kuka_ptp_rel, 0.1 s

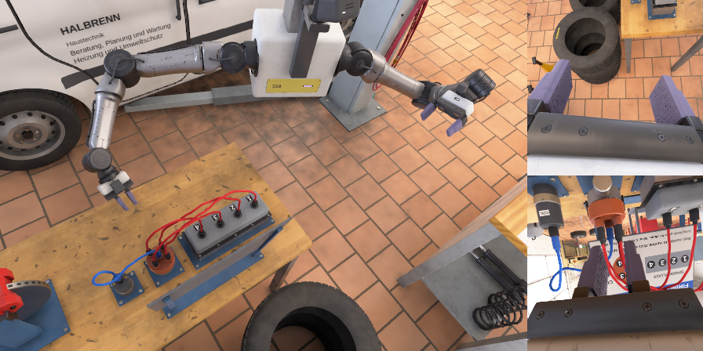R joints 39 88 -59 80 145 -45 -76, 478 -603 204, 60 48 -65, -61 79 3, 23. L joints 18 65 29 117 114 -91 140, 387 412 476, 45 -71 -55, -89 -36 -27, 94. Torso joints 359. Camera 1040 -337 1263, -52 16 -84, 12 99 11

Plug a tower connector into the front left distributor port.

END
